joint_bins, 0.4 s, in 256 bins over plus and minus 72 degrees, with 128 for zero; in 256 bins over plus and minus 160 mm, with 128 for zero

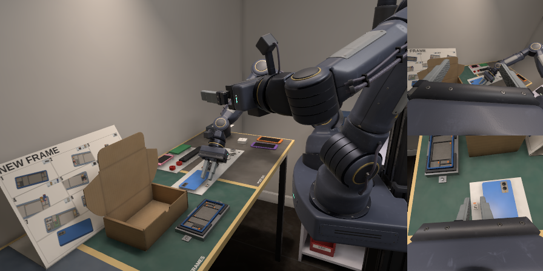R joints 20 53 29 102 -1 20 100, 503 -29 46, 16 66 -73, 97 -24 0, 21. L joints 28 -15 -20 111 67 88 75, 349 314 448, 69 -72 -7, -71 -70 10, 110. Torso joints 554. Camera 243 918 549, 26 -91 -32, -97 -26 -4

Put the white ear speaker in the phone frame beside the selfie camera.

128 129 128 127 127 129 127 49 128 128 128 128 128 128 128 255 128
